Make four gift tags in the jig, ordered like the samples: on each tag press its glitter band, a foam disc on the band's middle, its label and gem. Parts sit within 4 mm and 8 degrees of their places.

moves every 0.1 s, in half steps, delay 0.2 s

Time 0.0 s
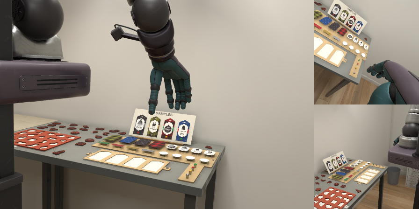C508 R505526427500600500547500588096t515488623i521606624m504606625r487607622l472604602e459394407

hold
B498496502
B494485507
R501500498 B488470513
B483457519
B479448523
B477444524
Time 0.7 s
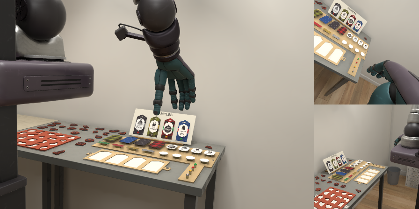C508 R510526424500600499545500589096t515488623i521606624m504606625r487607622l472604602e463394403

B478446524
B481453521
B486463517
B491477510
hold
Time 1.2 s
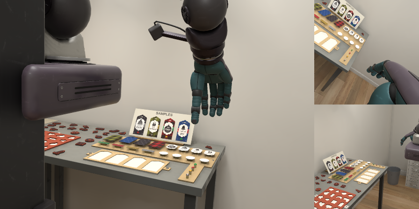C508 R528526408500600500537500593096t515488623i521606624m504606625r487607622l472604602e483394384

hold
hold
hold
hold
hold
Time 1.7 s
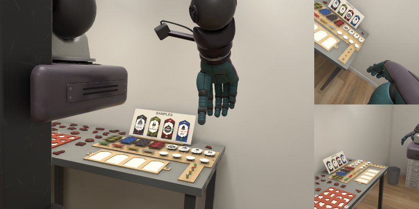C508 R529526407500600500536500593096t515488623i521606624m504606625r487607622l472604602e487394381

hold
hold
hold
hold
Ri501500500r500487501l500497502
Ri502500500m501500500r500460494l502476507
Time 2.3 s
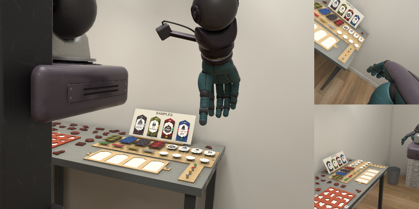C508 R530526406500600500536500593096t515488623i521606624m504606625r487607622l472604602e487394381

Ri502500500m502500500r502439468l506444494
Rm502500500r503449451l507439465
Rr502476453l504462454
Rr501495474l501490464
Rl500501488
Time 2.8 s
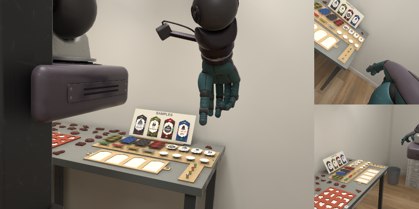C508 R530526406500600500536500593096t515488623i523606624m506606625r490541583l478540585e487394381

Rt500501500i501499500m500499500r500500497l501501495
R495502513
R490508530
R480518565m500499500
R473530599
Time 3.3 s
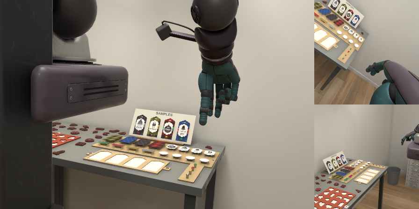C508 R530526407500600500536500593096t515489623i524604624m506606625r490540566l479539560e487394381

R465538624
R458542634
R456546635
R454546635
R456548635503500499500
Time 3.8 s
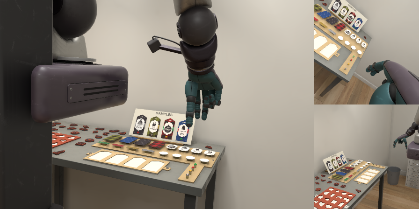C508 R524532428500600500536500593096t515489623i524604624m506605625r490540566l479539560e493397384

R456548635
R458548636
R458546636
R458546636
R458546636
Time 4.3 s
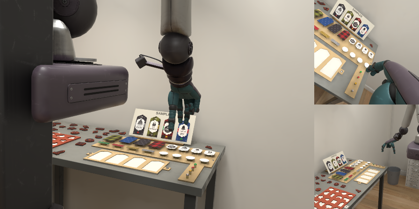C508 R516542455500600501536500593096t515489623i524604624m506605625r490540566l479539560e504404405

R457546638
R457546638
R455546637
R456546635
R456546635503498499500
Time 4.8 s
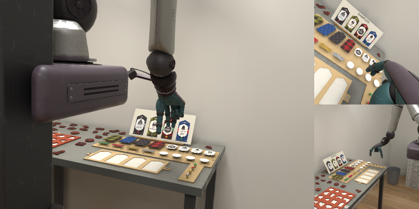C508 R508551482500600501536500593096t515489623i524604624m506605625r490540566l479539560e501413433

R458544636
R458544636
R457542638
R457542638
R457542638
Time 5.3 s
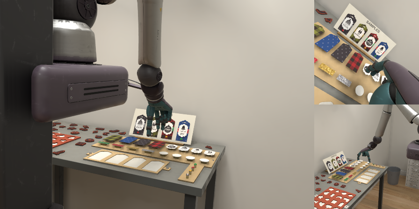C508 R500561509500600501535499594096t515489623i524604624m506605625r490540566l479539560e491424453

R457540638
R459538637
R461530622503500499500
R469522597
R478512564
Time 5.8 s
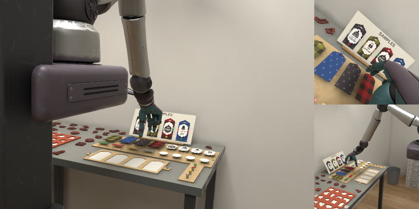C508 R491569537500600501535499594096t515489623i524604624m506605625r490540566l479539560e475438468

hold
hold
hold
hold
hold
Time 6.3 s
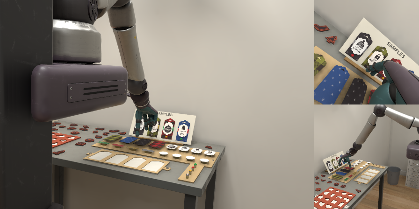C508 R488572548501600502535498594096t515489623i524604624m506605625r490540566l479539560e466446473

hold
hold
R502498496
hold
hold
R502498496
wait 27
R503516497
R505532498
R505546498
R503548497
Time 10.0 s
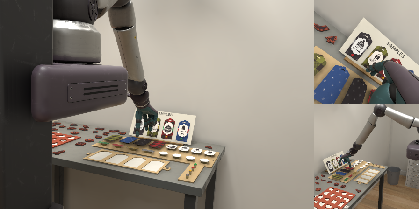C508 R488572547501600502535498594096t515489623i524604624m506605625r490540566l479539560e466447473

R503542497
R502532496
R502520496
R501510498
hold
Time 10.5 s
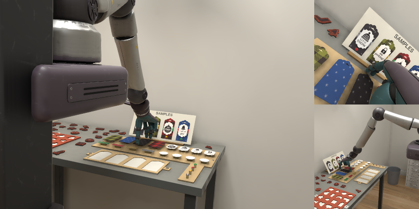C508 R489581547501600502535498594096t515489623i524604624m506605625r490540566l479539560e468454475

hold
hold
Rt500509501i500493501m500495500
Ri500491501
Rm500495500
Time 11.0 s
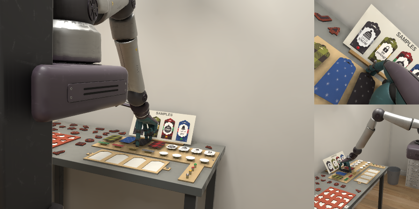C508 R488582547501600502535498594096t515489623i524604624m506605625r490540566l479539560e468455476

Rt500504501i499498501m500499500l500500499
Rr500500499
R502494496l500500498
R500486496r500500499
R490480483
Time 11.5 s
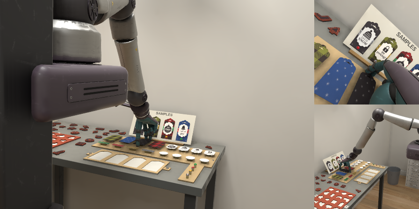C508 R488582547501600502535498594094t515493624i524601625m506602625r490540565l479539559e468455476

R473474465
R449474434
R428474410
R413480391
R406486382
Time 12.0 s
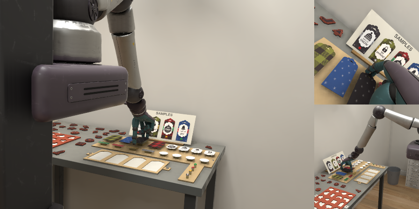C508 R484578542501600502535498593094t515493624i524601625m506602625r490540565l478539558e466450475

R405492377
R405500377e453470489
R405508377
R409516383
R426522405
